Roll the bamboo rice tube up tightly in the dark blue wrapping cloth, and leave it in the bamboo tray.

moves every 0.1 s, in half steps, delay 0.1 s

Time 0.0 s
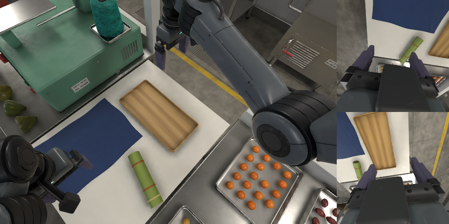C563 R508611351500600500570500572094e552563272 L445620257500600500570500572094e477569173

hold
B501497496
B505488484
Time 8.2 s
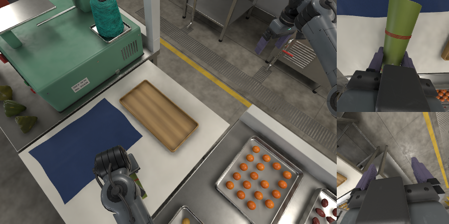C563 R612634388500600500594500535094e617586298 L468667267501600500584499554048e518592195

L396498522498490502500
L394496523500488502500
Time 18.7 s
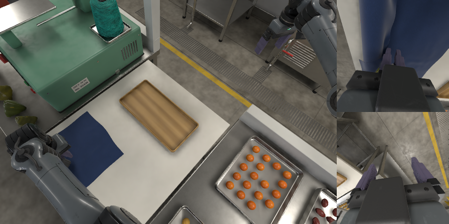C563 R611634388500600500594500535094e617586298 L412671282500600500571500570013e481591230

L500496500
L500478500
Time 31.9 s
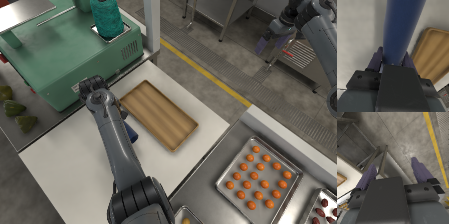C563 R611634388500600500594500535094e617586298 L453665320500600500569500572051e492591242

L597498527
L597498527
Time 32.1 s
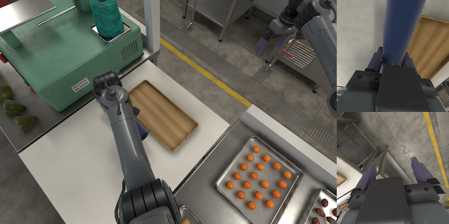C563 R611634388500600500594500535094e617586298 L463665323500600500569500572051e496591241

L595498527
L595498527
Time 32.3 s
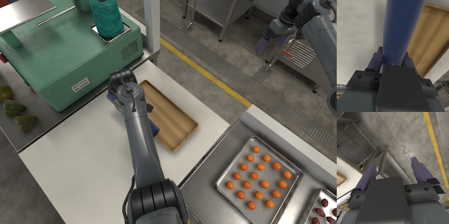C563 R611634388500600500594500535094e617586298 L474665326500600500569500572051e499591241

L593500528
L587504525
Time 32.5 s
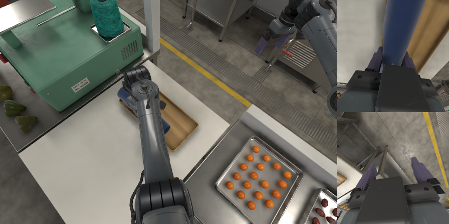C563 R611634388500600500594500535094e617586298 L484665329500600500569500572051e502591243

L561512517
L534520509
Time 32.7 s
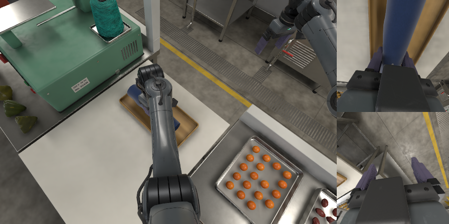C563 R612634388500600500594500535094e617586298 L494666332500600500569500572051e505591244

L511514504
hold
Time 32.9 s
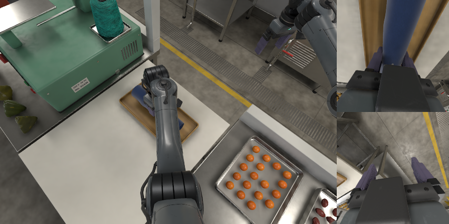C563 R611634388500600500594500535094e617586298 L496669332500600500569500572051e506590246

hold
L500498500
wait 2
L500500500
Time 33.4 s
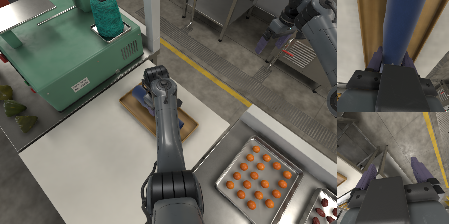C563 R611634388500600500594500535094e617586298 L496669332500600500569500572051e506590246

L500512500
L500524500
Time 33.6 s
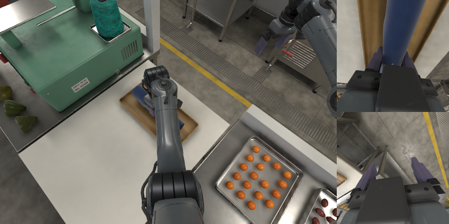C563 R611634388500600500594500535094e617586298 L496669332500600500569500572051e506590246

L500526502
L500526502500500500517
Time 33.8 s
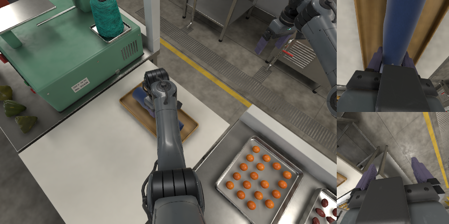C563 R611634388500600500594500535094e617586298 L496673332500600500570500572051e507589247

hold
L498502500
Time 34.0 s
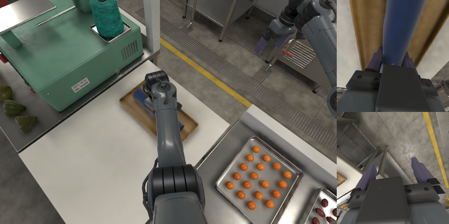C563 R611634388500600500594500535094e617586298 L496675333500600500569500572051e507589249

hold
hold
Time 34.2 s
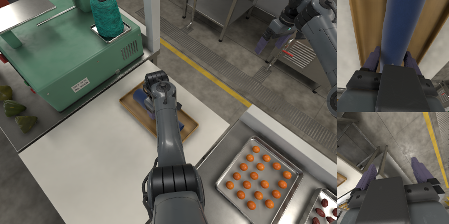C563 R611634388500600500594500535094e617586298 L496675333500600500569500572068e507589249

hold
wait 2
L500476500
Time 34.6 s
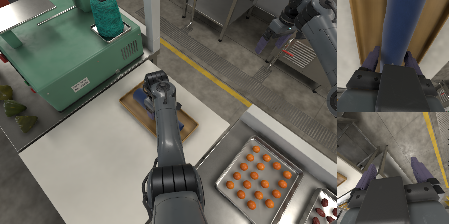C563 R611634388500600500594500535094e617586298 L496675333500600500570500572068e507589249

L500448500500500500526
L502428498
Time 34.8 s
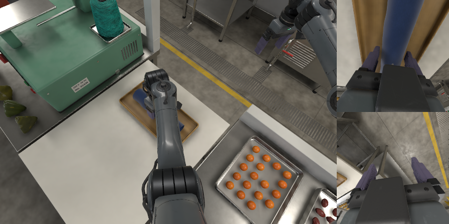C563 R611634388500600500594500535094e617586298 L496671333500600500570500572068e507589248

L507420491
L516416473
